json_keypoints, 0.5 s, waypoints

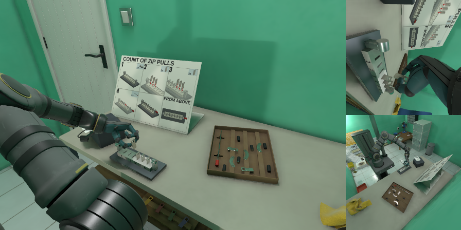R 349 247 77, 1 -76 -65, 100 -4 5, 5, tips 15 26 91, 15 49 92, 5 38 53. Base. Camera -45 -219 507, 70 53 -48, 58 -81 -5
{"arm": {"points": [348.2, 337.8, 155.3, 336.6, 247.5, 76.2, 361.4, 246.6, 77.5], "thumb": [15.4, 26.1, 90.7], "index": [15.2, 49.2, 91.7], "middle": [5.1, 37.9, 53.0]}, "base": [0.0, 0.0, 0.000]}

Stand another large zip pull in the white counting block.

{"arm": {"points": [344.1, 344.7, 133.8, 334.6, 253.7, 55.5, 354.6, 253.3, 56.2], "thumb": [15.4, 30.1, 88.8], "index": [16.1, 45.2, 89.7], "middle": [5.0, 36.9, 55.1]}}
